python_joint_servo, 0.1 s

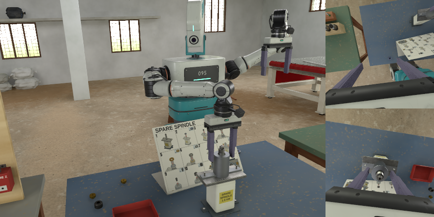R joints 92 20 -88 60 -90 94 42, 588 -147 228, 0 0 -100, -2 -100 0, 78. L joints 144 58 -103 104 -53 115 -130, 341 300 478, 0 0 -100, 0 -100 0, 128. Torso joints 392. Base. Camera 1352 -633 689, -91 31 -29, 33 94 -4
right.servo_j([1.608, 0.341, -1.530, 1.050, -1.568, 1.638, 0.730])
right.gripper.move(0.078)
left.servo_j([2.518, 1.020, -1.803, 1.809, -0.932, 2.007, -2.265])
left.gripper.move(0.128)
torso.move(0.392)
base.move(0.000, 0.000, 0.000)

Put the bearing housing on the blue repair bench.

right.servo_j([1.585, 0.347, -1.536, 1.061, -1.580, 1.611, 0.731])
